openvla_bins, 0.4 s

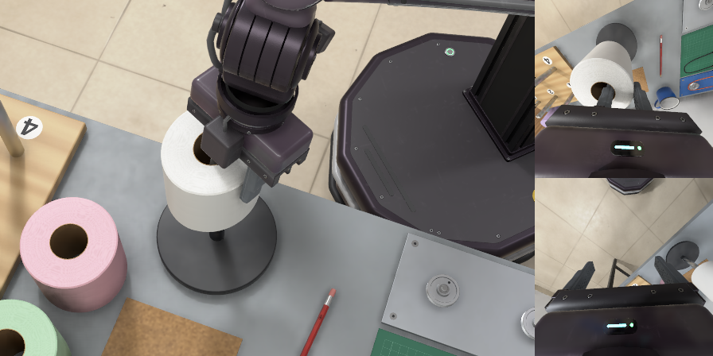R -58 -314 956, -4 41 91, 43 83 -36, 110. L -32 -3 856, -16 51 85, 71 65 -26, 33. Camera 1020, 4 -41 -91

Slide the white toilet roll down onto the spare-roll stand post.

128 128 128 128 128 128 255 131 149 165 128 128 128 67
